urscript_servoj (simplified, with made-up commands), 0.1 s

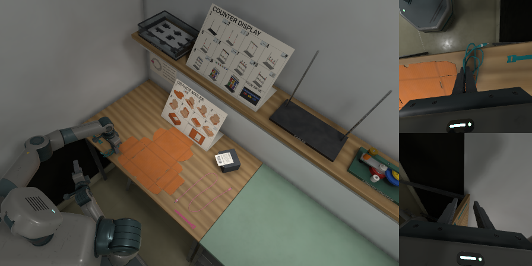R joints -2 -7 -41 109 -24 -42 106, 553 148 887, 85 42 -33, 29 16 94, 50. L joints 74 3 -95 55 86 -75 12, 687 -40 841, -6 -8 -99, 64 76 -10, 3. Torso joints 790. Base. Camera -154 -392 2308, 57 -10 -82, -1 -99 11
right: servoj([-0.0386, -0.1246, -0.7144, 1.8960, -0.4245, -0.7410, 1.8436])
right: rq_move(154)
left: servoj([1.2943, 0.0449, -1.6575, 0.9581, 1.4971, -1.3009, 0.2174])
left: rq_move(248)
set_torso([0.790])
set_base([0.000, 0.000, 0.0000])

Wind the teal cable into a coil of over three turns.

right: servoj([-0.0396, -0.1244, -0.7140, 1.8945, -0.4255, -0.7389, 1.8444])
left: servoj([1.3794, 0.0041, -1.7896, 1.0920, 1.3337, -1.3537, 0.4559])
left: rq_move(255)
set_base([0.000, 0.000, -0.0002])
